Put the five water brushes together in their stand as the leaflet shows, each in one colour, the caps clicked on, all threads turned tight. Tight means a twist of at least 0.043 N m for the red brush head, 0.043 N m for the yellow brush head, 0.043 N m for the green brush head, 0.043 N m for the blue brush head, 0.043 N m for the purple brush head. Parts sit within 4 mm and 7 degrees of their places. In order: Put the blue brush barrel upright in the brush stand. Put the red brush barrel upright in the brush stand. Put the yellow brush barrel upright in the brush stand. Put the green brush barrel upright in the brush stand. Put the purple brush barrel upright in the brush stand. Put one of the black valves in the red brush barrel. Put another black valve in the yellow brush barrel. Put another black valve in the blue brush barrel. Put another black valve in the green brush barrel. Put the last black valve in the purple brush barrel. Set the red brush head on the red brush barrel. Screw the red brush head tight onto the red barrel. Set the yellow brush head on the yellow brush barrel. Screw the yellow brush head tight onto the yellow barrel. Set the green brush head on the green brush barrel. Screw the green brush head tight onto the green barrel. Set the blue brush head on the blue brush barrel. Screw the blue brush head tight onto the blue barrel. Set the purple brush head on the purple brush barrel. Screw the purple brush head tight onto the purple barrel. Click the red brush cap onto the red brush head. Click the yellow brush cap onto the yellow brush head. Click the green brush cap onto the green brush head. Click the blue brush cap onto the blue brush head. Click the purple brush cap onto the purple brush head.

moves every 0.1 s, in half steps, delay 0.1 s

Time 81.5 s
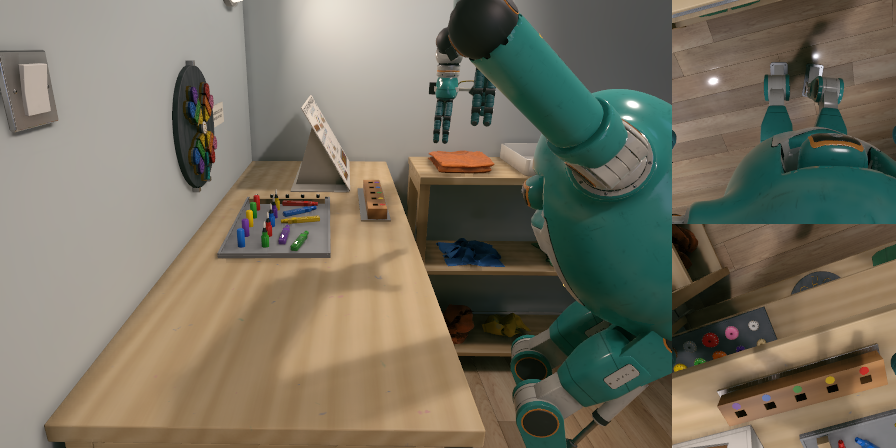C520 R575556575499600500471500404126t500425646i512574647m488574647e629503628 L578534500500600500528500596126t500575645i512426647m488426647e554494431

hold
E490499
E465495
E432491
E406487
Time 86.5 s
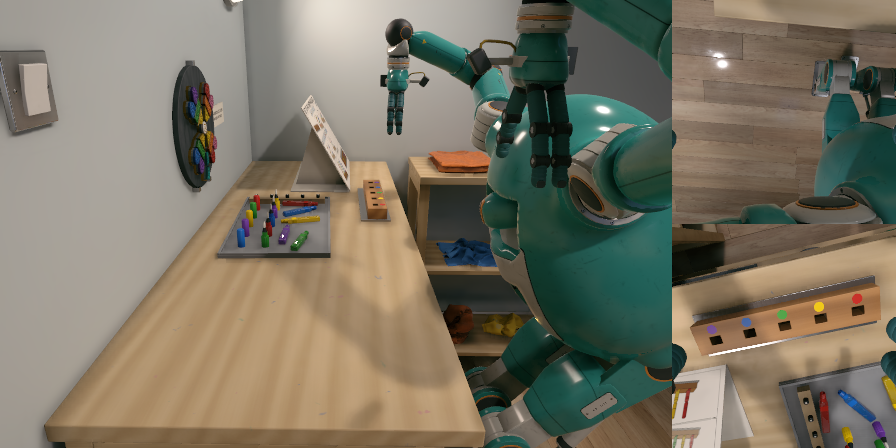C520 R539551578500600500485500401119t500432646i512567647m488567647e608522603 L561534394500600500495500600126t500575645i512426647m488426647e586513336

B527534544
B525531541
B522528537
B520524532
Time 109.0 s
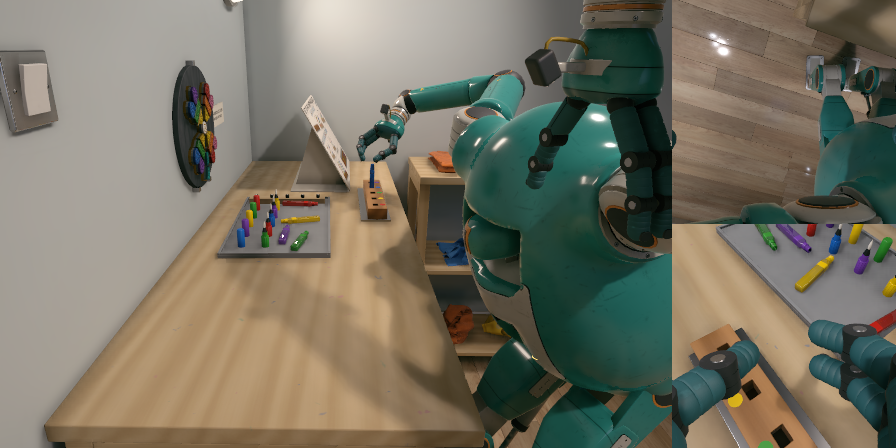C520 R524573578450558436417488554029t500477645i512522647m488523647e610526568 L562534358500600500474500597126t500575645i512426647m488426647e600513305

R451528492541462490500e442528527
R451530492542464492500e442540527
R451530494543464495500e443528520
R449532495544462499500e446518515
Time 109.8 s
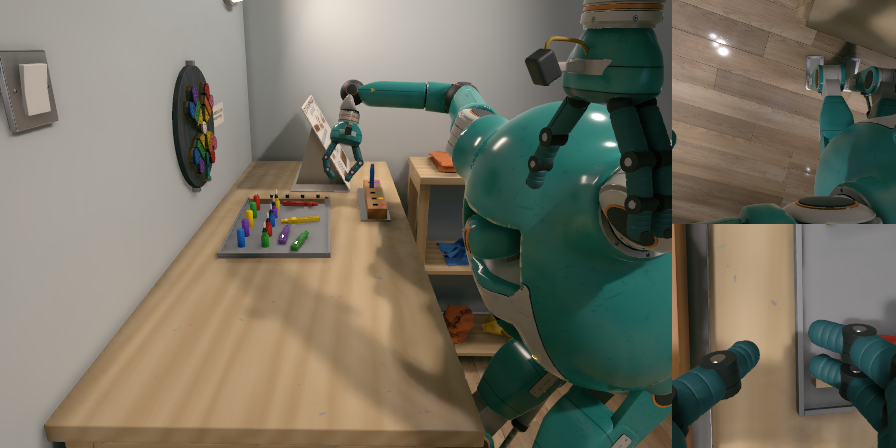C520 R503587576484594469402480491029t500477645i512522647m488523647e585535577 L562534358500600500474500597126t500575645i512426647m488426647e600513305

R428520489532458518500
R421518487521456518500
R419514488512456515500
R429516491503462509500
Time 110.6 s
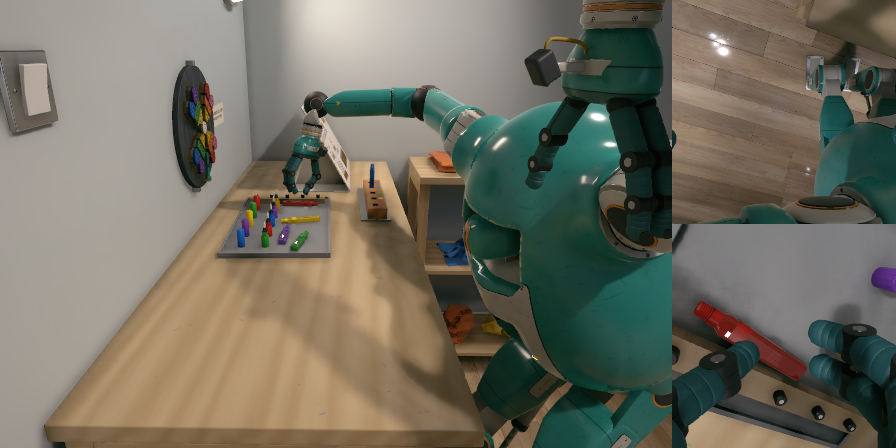C520 R476595572478596481427471439029t500477645i512522647m488523647e563537577 L562534358500600500474500597126t500575645i512426647m488426647e600513305

hold
R501500502
hold
hold
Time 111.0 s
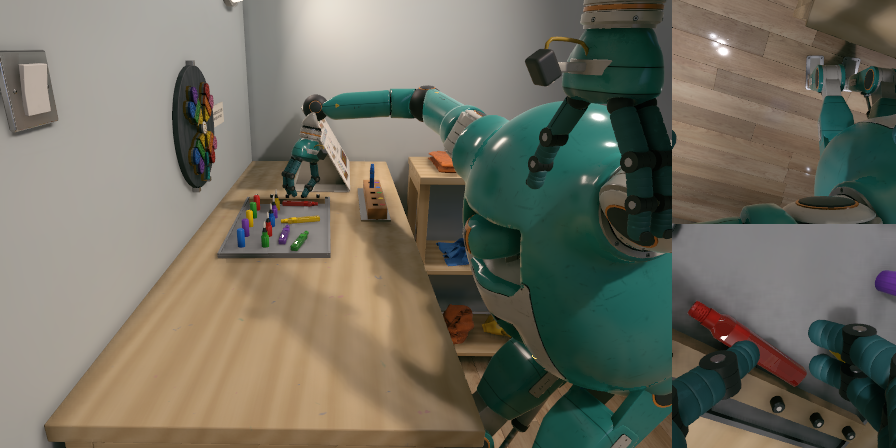C520 R476596572478596481428471437029t500477645i512522647m488523647e563537577 L562534358500600500474500597126t500575645i512426647m488426647e600513305

R499504503498502501500
R499506503
R498508501
R500510500
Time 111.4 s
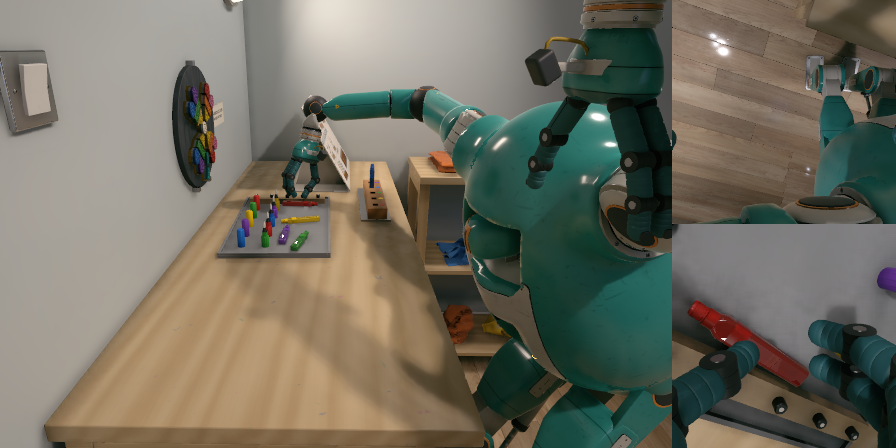C520 R475597573477595480427470438029t500477645i512522647m488523647e563537577 L562534358500600500474500597126t500575645i512426647m488426647e600513305

R500512500
R500512500
R500512500
R500512500
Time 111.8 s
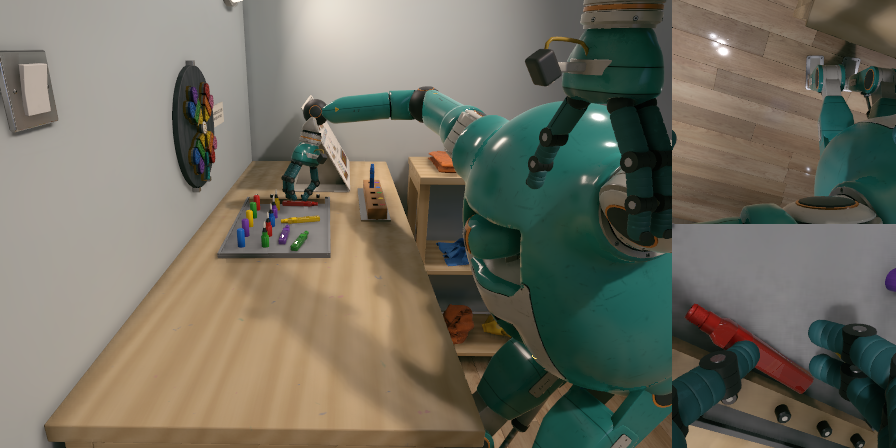C520 R475600573477595480427470438028t500477645i512522647m488523647e563538577 L562534358500600500474500597126t500575645i512426647m488426647e600513305

R500498500t500498501
hold
hold
hold
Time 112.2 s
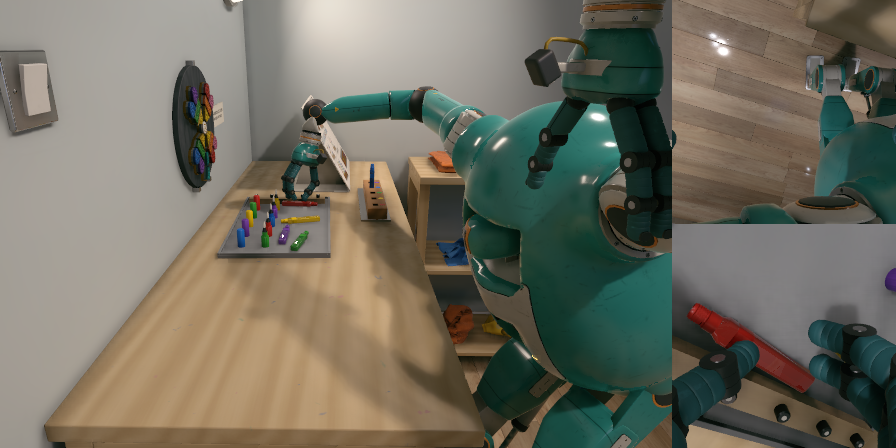C520 R475599572478595480427470438029t500476646i512522647m488523647e562538577 L562534358500600500474500597126t500575645i512426647m488426647e600513305

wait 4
R500502500
R500504500t500499500
R500506500
hold
hold
hold
R501506497
R502506493t500498501
R504504486
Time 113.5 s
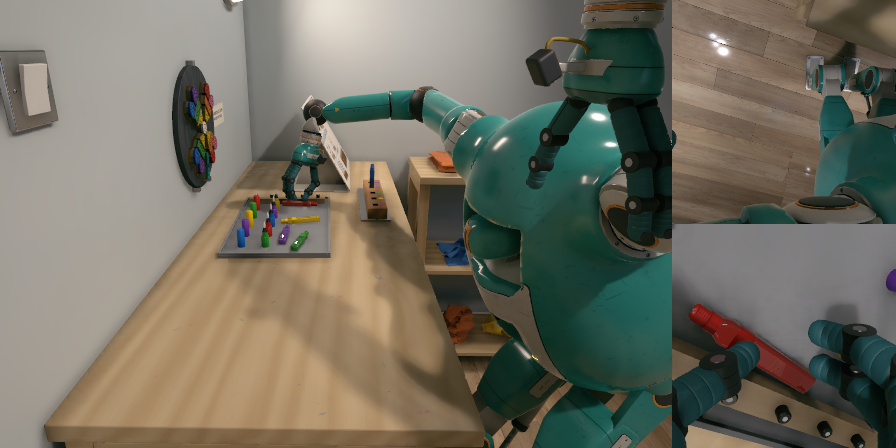C520 R475600572477595481427470438029t500477645i512522647m488523647e563538577 L562534358500600500475500597126t500575645i512426647m488426647e600513305

R505504483t500497501
R504506482
R505506479
R505506477t500496501
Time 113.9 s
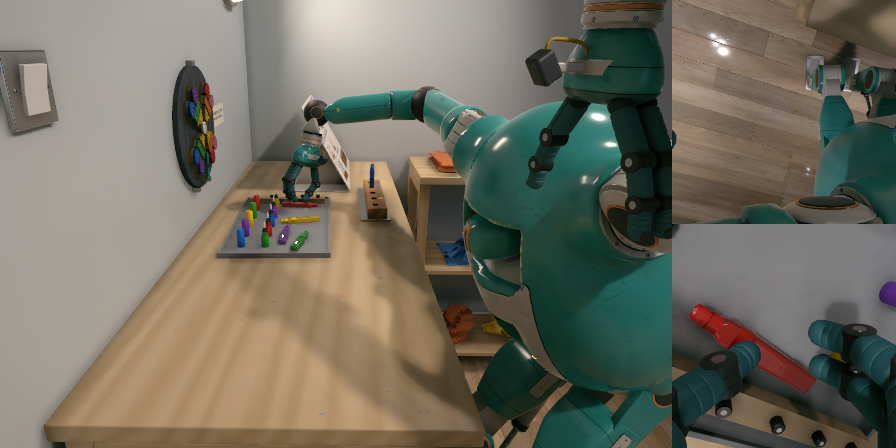C520 R476600569477595481427470438028t500477645i512522647m488523647e563538577 L562534358500600500474500597126t500575645i512426647m488426647e600513305

R503504480
R504506482
R503506484
R504506486t500496502
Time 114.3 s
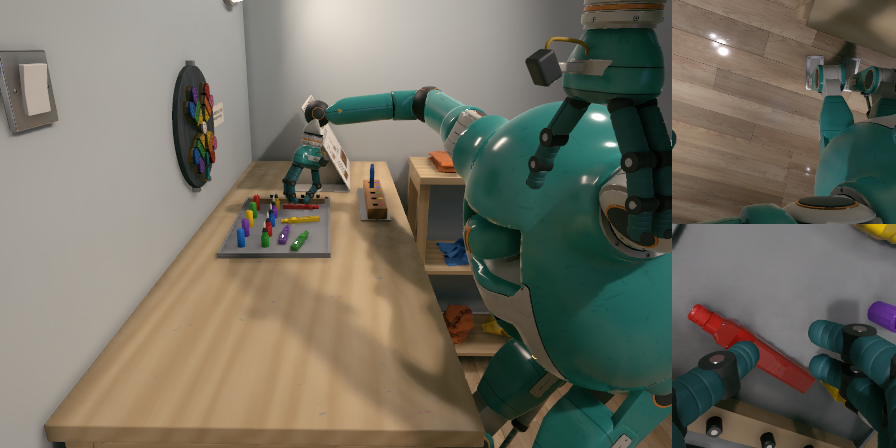C520 R477600565477595481427470438029t500477645i512522647m488523647e564538577 L562534358500600500474500597126t500575645i512426647m488426647e600513305

R502506493
hold
hold
R500494500
R502484499499496498500
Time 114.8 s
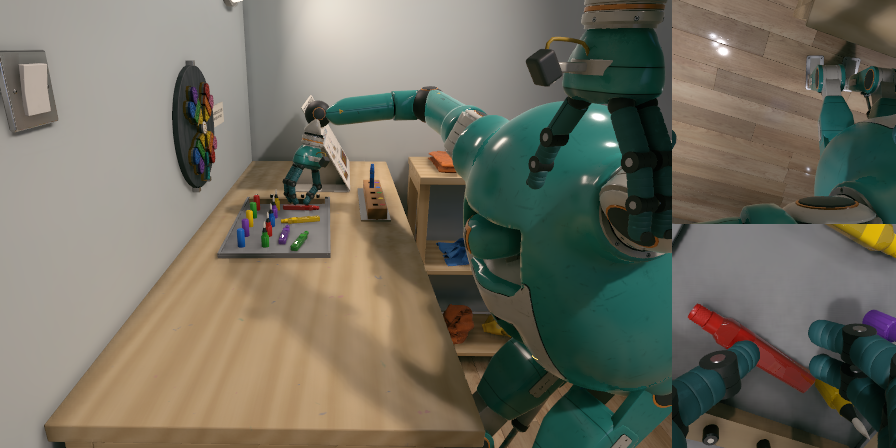C520 R477600564477596481427470438029t500477645i512522647m488523647e565538577 L562534358500600500474500597126t500575645i512426647m488426647e600513305

R501484502504480494500t500498500
R501490504511464490500t500502499
R502496506513456489500t500503499
R505498507514452491500
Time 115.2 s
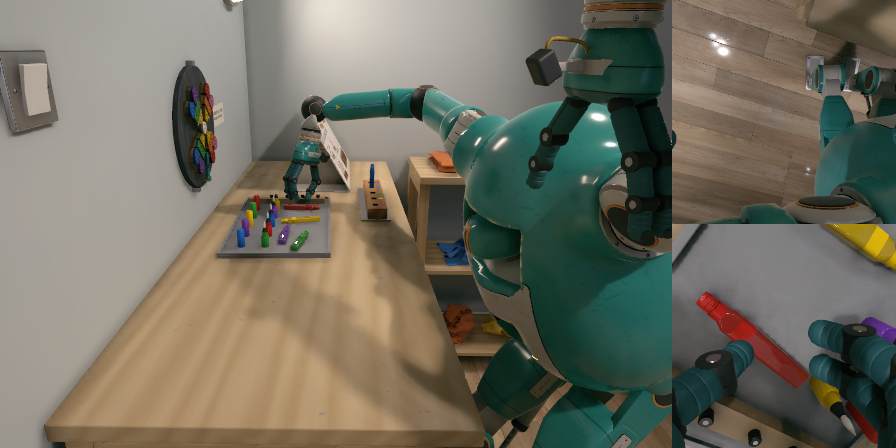C520 R478597564484597482436476427032t500474646i512522647m488523647e561536576 L562534358500600500474500597126t500575645i512426647m488426647e600513305

R506500506514452491500
R504500505514452493500
R504500505515452495500
R506502504515454495500
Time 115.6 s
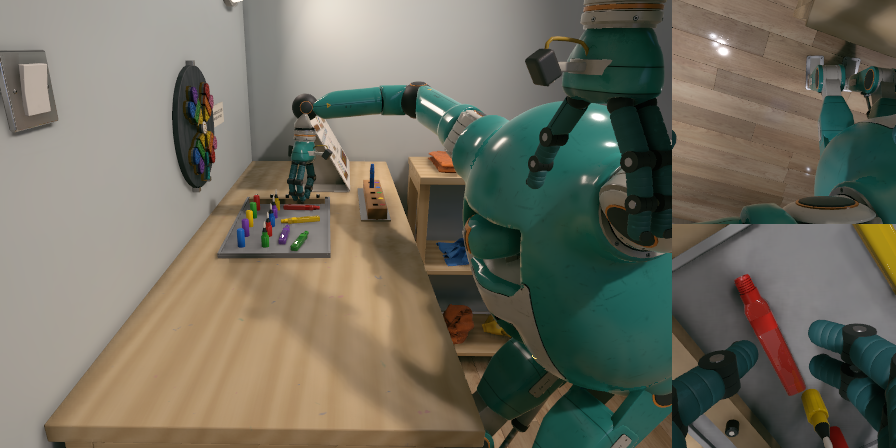C520 R479597566496599489464488407030t500476646i512522647m488523647e556534575 L562534358500600500474500597126t500575645i512426647m488426647e600513305

R505508502514464497500
R503510501512476498500
R501508502508488499500
hold
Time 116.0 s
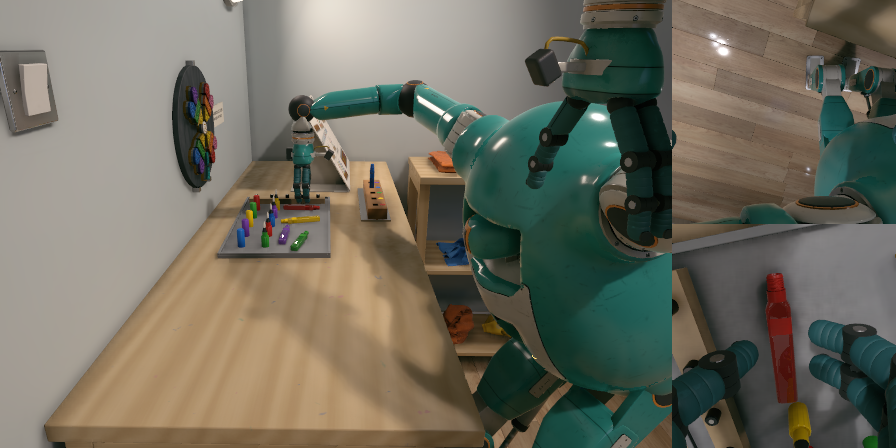C520 R480598567500600499490499400030t500476646i512522647m488523647e554534574 L562534358500600500475500597126t500575645i512426647m488426647e600513305

R500500500500500500500
R500500500
hold
R501502502
R501504504500498500500
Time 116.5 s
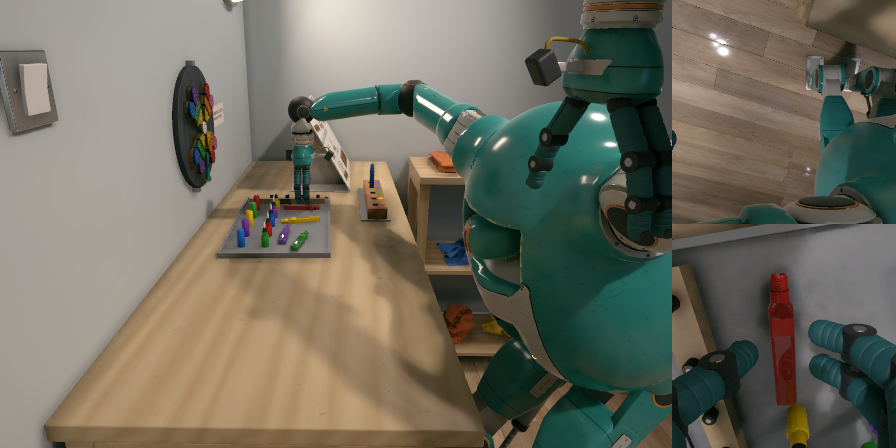C520 R480599567500600500492500400030t500476646i512522647m488523647e554534574 L562534358500600500474500597126t500575645i512426647m488426647e600513305

R501506502
R500510500
R500512500
R500512500
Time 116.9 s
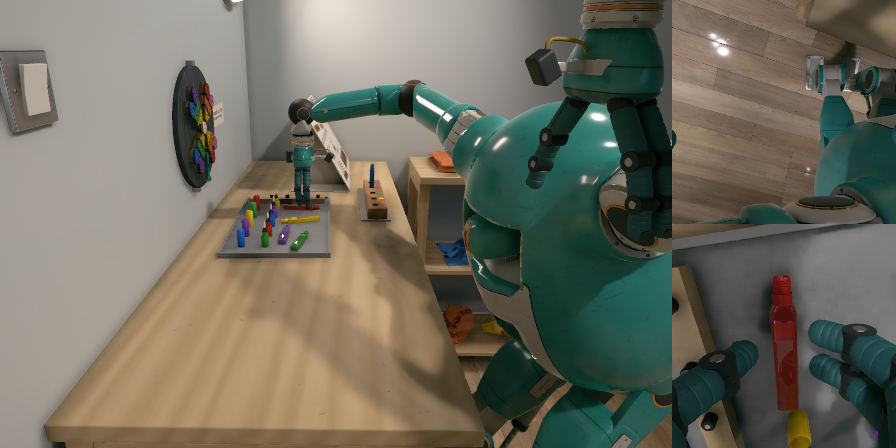C520 R480600567500600500493500400030t500476646i512522647m488523647e554534574 L562534358500600500474500597126t500575645i512426647m488426647e600513305

R500512500
R502512499
R500510500
R500510500
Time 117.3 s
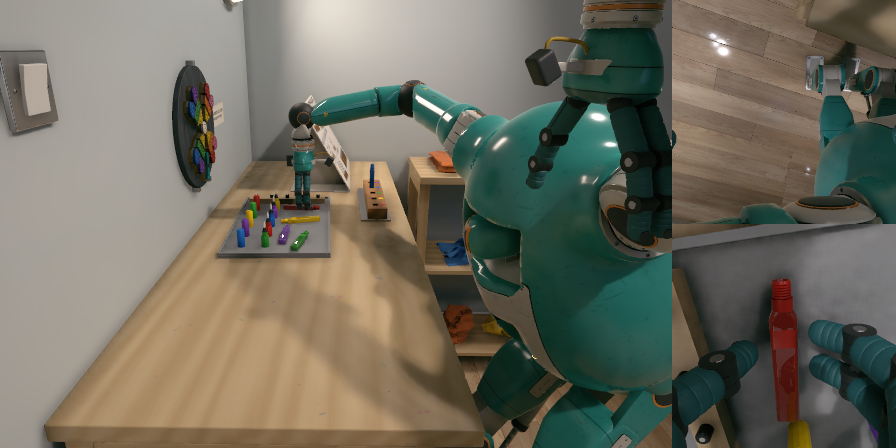C520 R480603567500600500493500400030t500476646i512522647m488523647e554534574 L562534358500600500474500597126t500575645i512426647m488426647e600513305

R500512500
R500510500
hold
R500500500
hold
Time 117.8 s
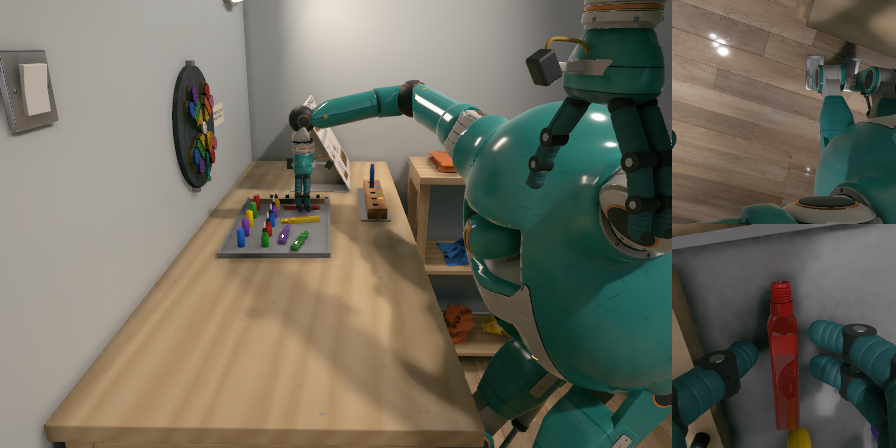C520 R480604567500600500493500400030t500476646i512522647m488523647e553534574 L562534358500600500474500597126t500575645i512426647m488426647e600513305

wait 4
Rt500506500i500495500m500495500
hold
Rt500506500i500495500m500495500
Rt500506500i500495500m500495500
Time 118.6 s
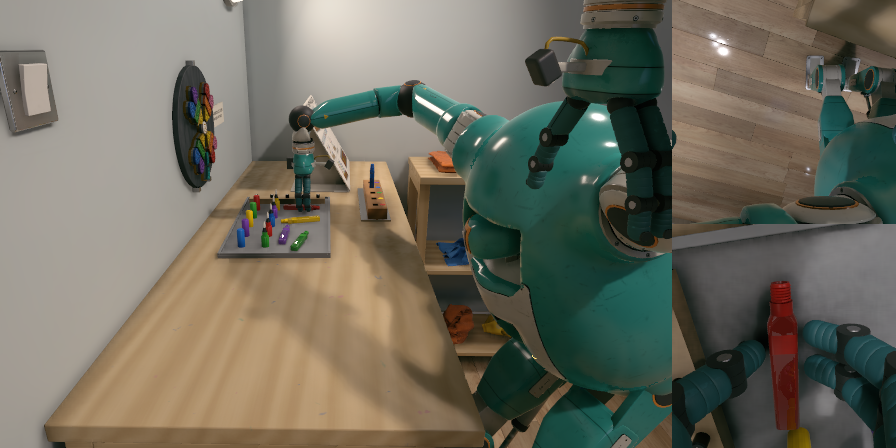C520 R480604567500600500493500400021t500481646i512518647m488519647e553534574 L562534358500600500474500597126t500575645i512426647m488426647e600513305

Rt500505500i500495500m500495500
Rt500506500i500495500m500495500
Rt500503499i500498499m500498499
Rt500509496i500494497m500494497
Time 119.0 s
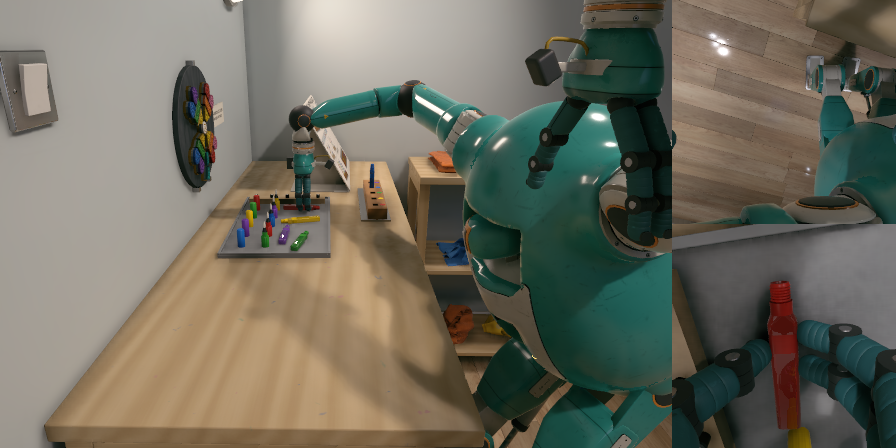C520 R480604567500600500493500400014t500484647i512515647m488516647e553534574 L562534358500600500475500597126t500575645i512426647m488426647e600513305

Rt500515492i500489495m500490495
Rt500517492i500487495m500488495
R500494500
R500484500t500515493
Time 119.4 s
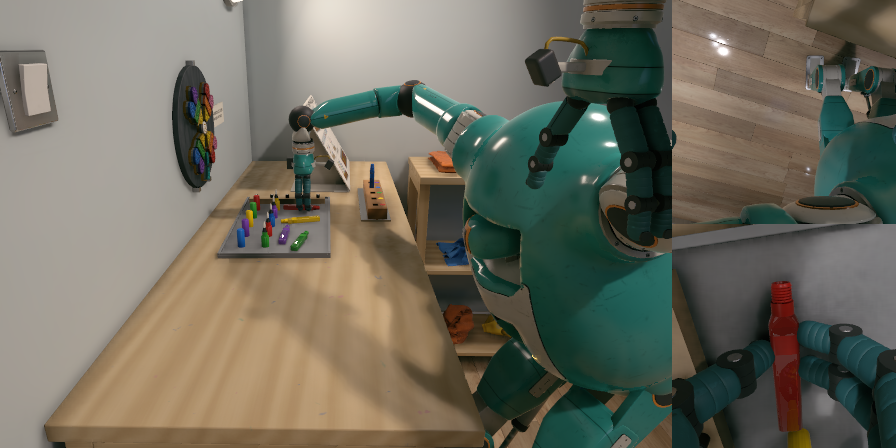C520 R480604567500600500493500400012t500486645i512515646m488515646e553534574 L562534358500600500474500597126t500575645i512426647m488426647e600513305

R502470499500510500500
R509458497500532500500
R521454493499548498500
R528460490501554496500
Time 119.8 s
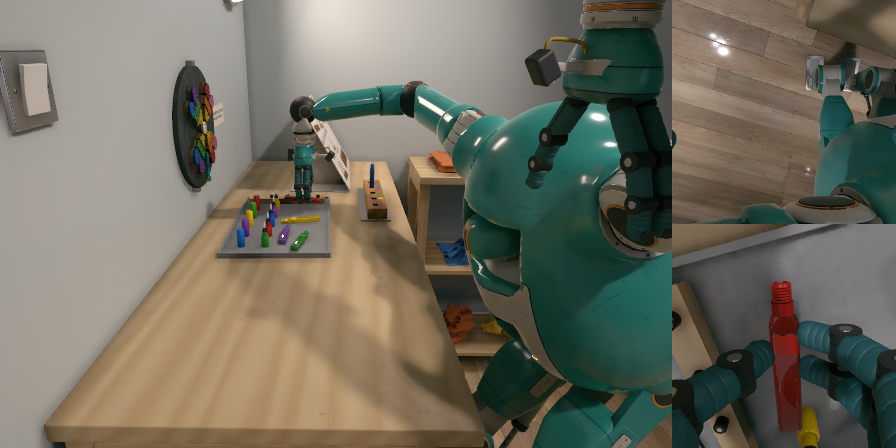C520 R482597567500600500478500402012t500486645i512515646m488515646e555534575 L562534358500600500474500597126t500575645i512426647m488426647e600513305

R532468489497556491500
R533476491491554482500
R531480491485552476500
R527482493481550475500
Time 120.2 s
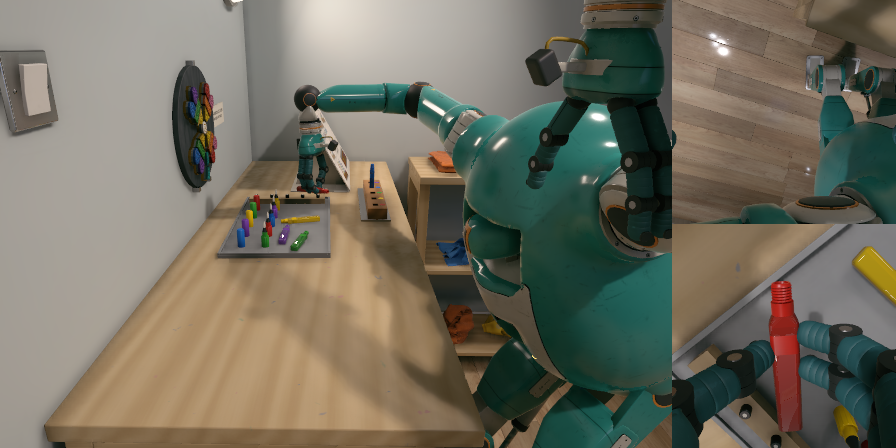C520 R489591564509599494441500419012t500486645i512515646m488515646e558535575 L562534358500600500474500597126t500575645i512426647m488426647e600513305

R527484493477548478500
R527486493476548479500e509496501
R527486493474548481500
R526484495472548482500
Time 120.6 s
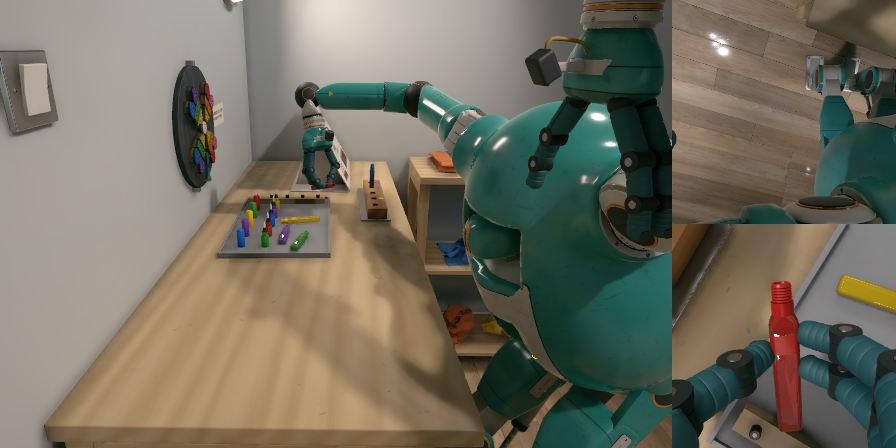C520 R495587562518594471416500446012t500486645i512515646m488515646e558534575 L562534358500600500475500597126t500575645i512426647m488426647e600513305

R528484494469548485500
R526486495469548490500e545508507
R526486495468548492500e549498506
R526484495466548495500
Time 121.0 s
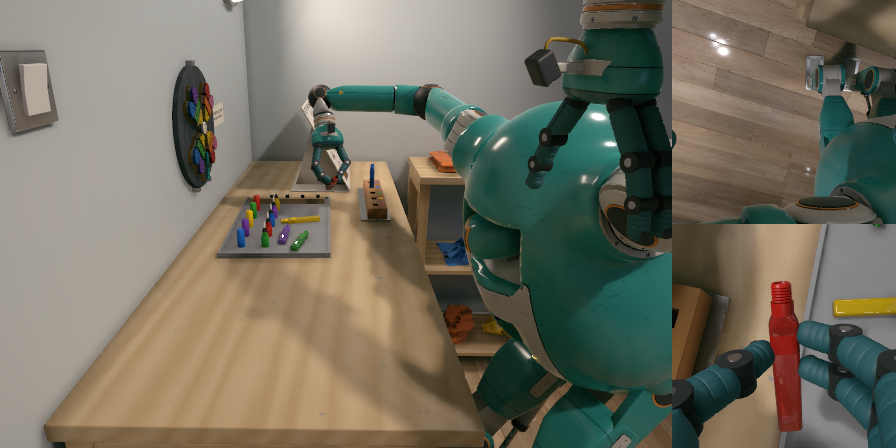C520 R500584560512583445402500479012t500486645i512515646m488515646e565536577 L562534358500600500474500597126t500575645i512426647m488426647e600513305

R528486494465546497500
R530486494464546500500e580504499
R530486494465546504500e582480492
R528486494467548508500e588476486
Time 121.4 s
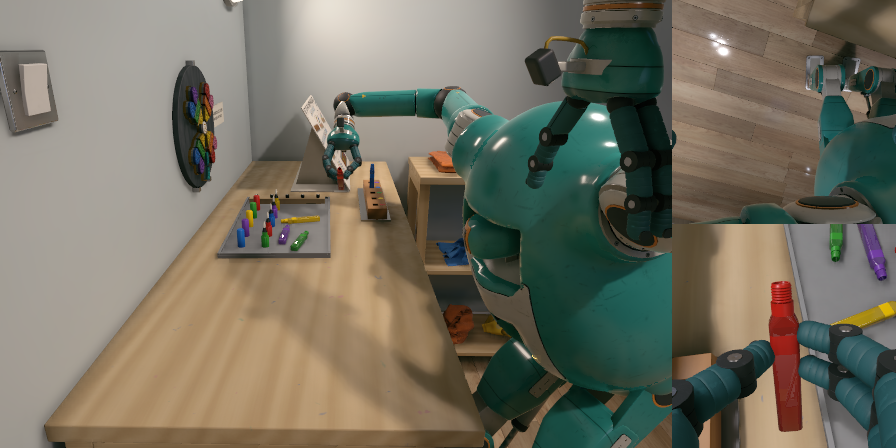C520 R506580558489565425401500514012t500486645i512515646m488515646e580537577 L562534358500600500475500597126t500575645i512426647m488426647e600513305

R530488494467548509500e593490482
R532488493468548511500e600502475
R532488493469548515500e605516467
R534490494472548518500e608530458
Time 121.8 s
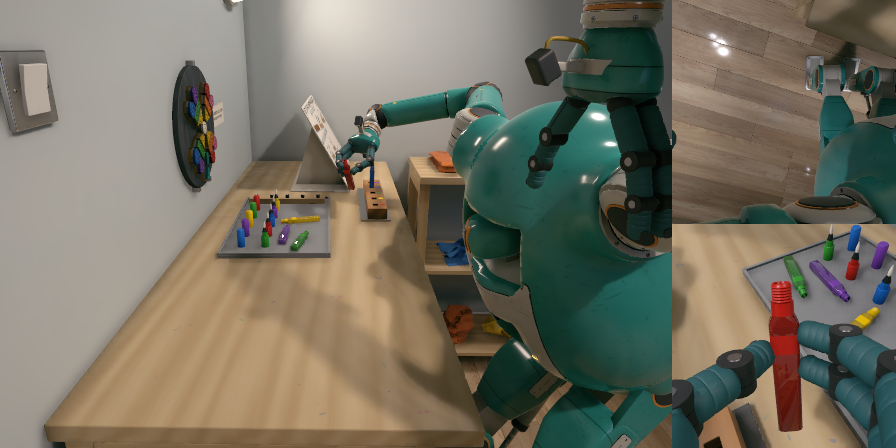C520 R511577557457545421412500548012t500486645i512515646m488515646e600535573 L562534358500600500475500597126t500575645i512426647m488426647e600513305

R536492494474548522500
R536494494476548523500
R537498496478548523500
R538500495481548524500
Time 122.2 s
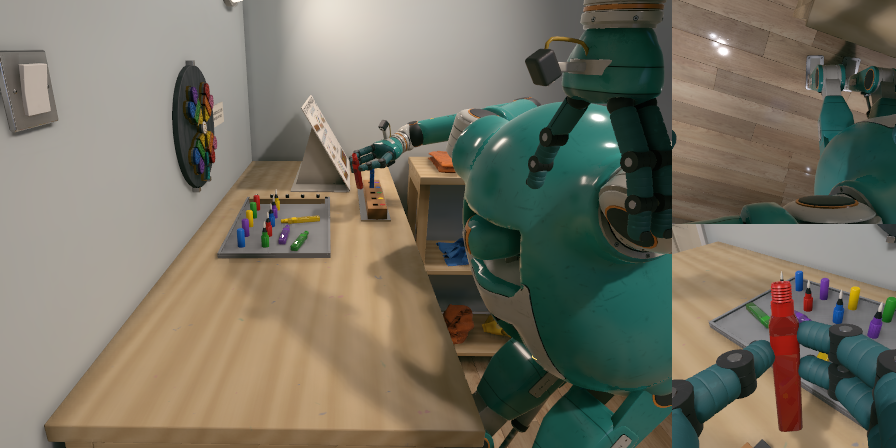C520 R518575556426521437435499576012t500486645i512515646m488515646e624543562 L562534358500600500474500597126t500575645i512426647m488426647e600513305

R541504496485550524500
R544506497488552521500
R545512497493554517500e571536382
R544520499499554509500e560526377
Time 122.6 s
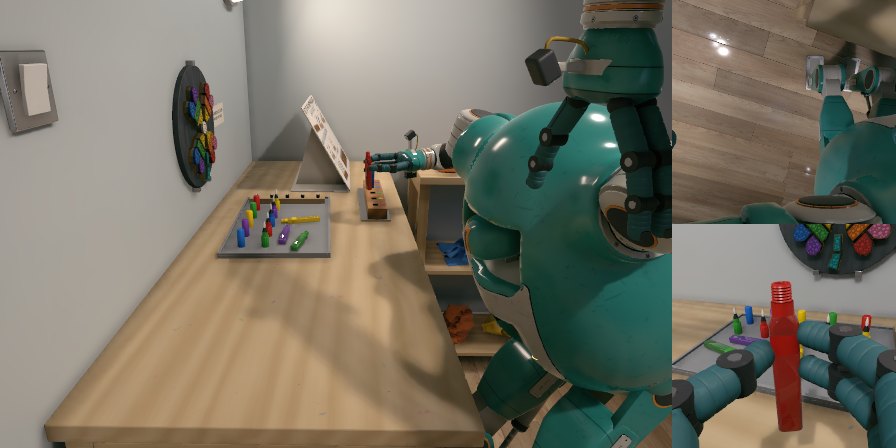C520 R527575556405502469469500595012t500486645i512515646m488515646e643556540 L562534358500600500474500597126t500575645i512426647m488426647e600513305

R532526501501548502500
R509526501500534500500
R494522500499518498500
hold
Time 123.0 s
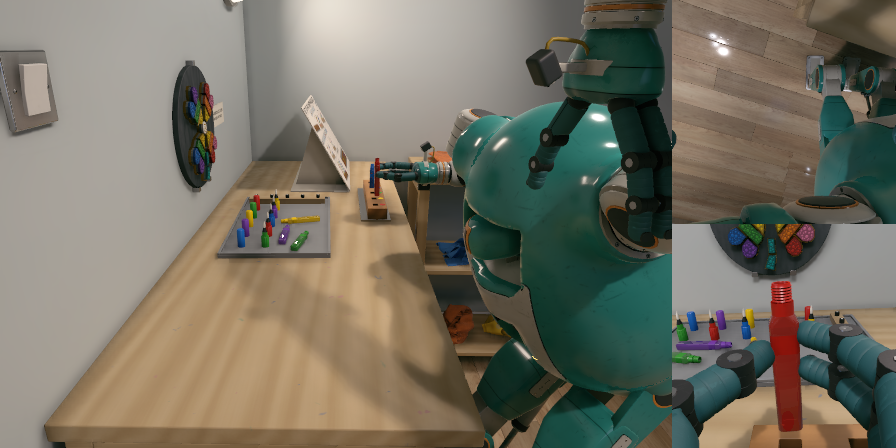C520 R531580557400500499499500600012t500486645i512515646m488515646e651562519 L562534358500600500474500597126t500575645i512426647m488426647e600513305

hold
R500500500502500499500
hold
Rt500514494i500486494m500487495
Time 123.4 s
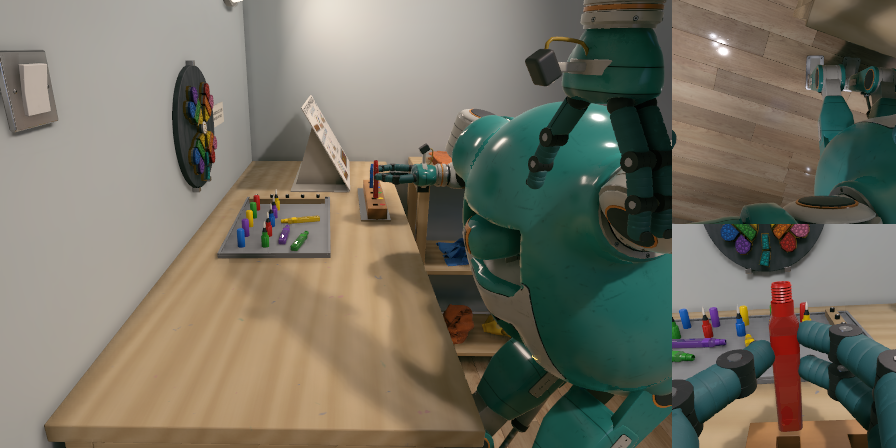C520 R531581557400500501501500600012t500486645i512515646m488515646e651563518 L562534358500600500474500597126t500575645i512426647m488426647e600513305

R502502499498500501500
R501506497496502501500
R501510497497502503500
R502512499
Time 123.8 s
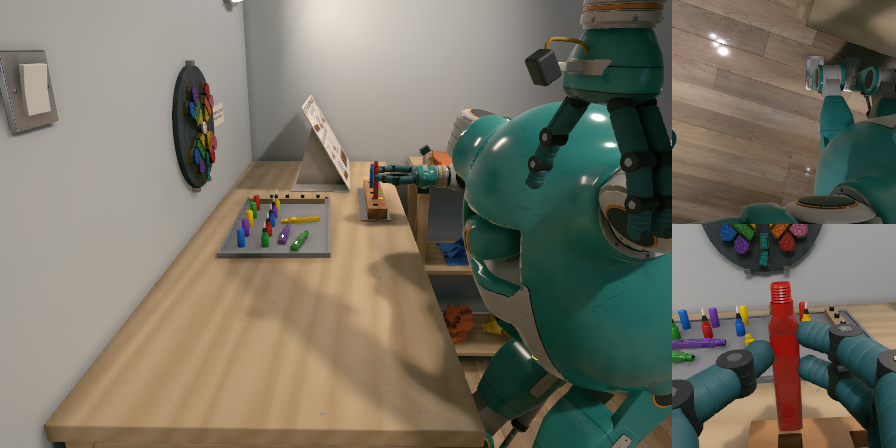C520 R531582557400500502502501600012t500486645i512515646m488515646e651564518 L562534358500600500474500597126t500575645i512426647m488426647e600513305

R502512499
R500512500
R500512500
R500512500
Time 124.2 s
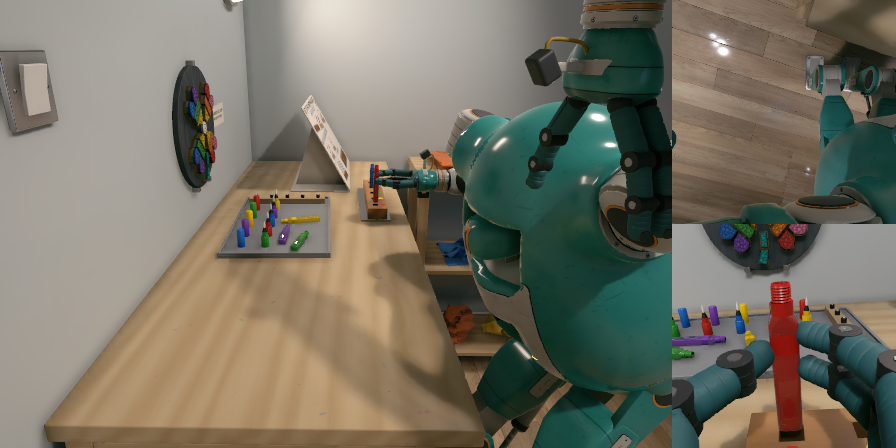C520 R531585557400499502502501600012t500486645i512515646m488515646e651566517 L562534358500600500474500597126t500575645i512426647m488426647e600513305

R500512500
R500510500
R500510500
R500512500
